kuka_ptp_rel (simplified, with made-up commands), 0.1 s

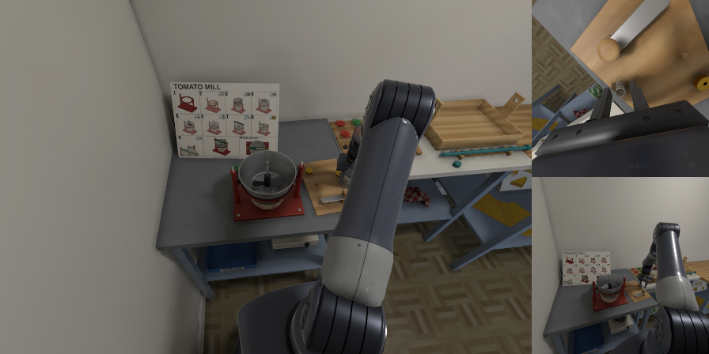R joints 32 62 71 0 48 -6, 514 -285 40, 0 0 -100, 44 90 0, 34. Torso joints 577. Base. Head -12 51. Camera 16 136 777, 62 -13 -78, -21 -98 0

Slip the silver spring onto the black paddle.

PTP_REL {A1 0.08, A2 0.42, A3 -0.08, A4 0.21, A5 -0.20, A6 -0.05}
